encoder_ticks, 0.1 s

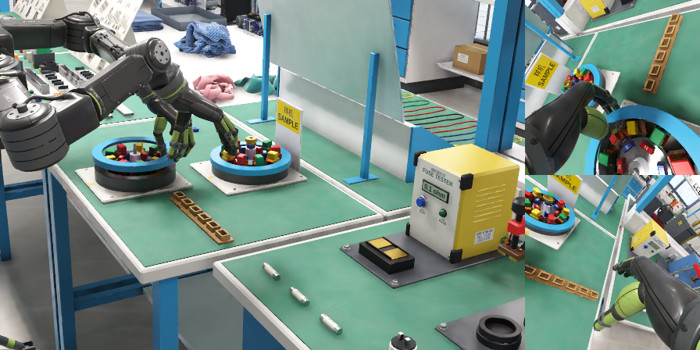R joints 97 96 -81 128 -105 75 -137, 382 -402 191, 0 1 -100, 99 -16 0, 96, tips 15 -12 123, 21 106 124, 4 106 125, -13 107 122, -28 104 102. L joints 87 8 -94 96 60 -65 56, 444 -120 76, -7 4 -100, -77 63 8, 16, tips 15 -30 124, 25 -61 125, 6 -61 124, -10 -42 56, -22 -42 51. Torso joints 379. Base. Camera -258 -1698 733, 48 79 -38, 86 -51 3
3147,3145,1131,3508,851,2897,484,96,15,-12,123,21,106,124,4,106,125,-13,107,122,-28,104,102,3036,2140,984,3144,2734,1303,2683,16,15,-30,124,25,-61,125,6,-61,124,-10,-42,56,-22,-42,51,379,0,0,2048

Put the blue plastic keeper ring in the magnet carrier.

3147,3145,1131,3508,851,2897,484,96,15,-12,123,21,106,124,4,106,125,-13,107,122,-28,104,102,3028,2138,979,3139,2727,1308,2683,2,22,-70,104,21,-40,116,5,-44,116,-10,-43,56,-21,-42,51,379,0,0,2048
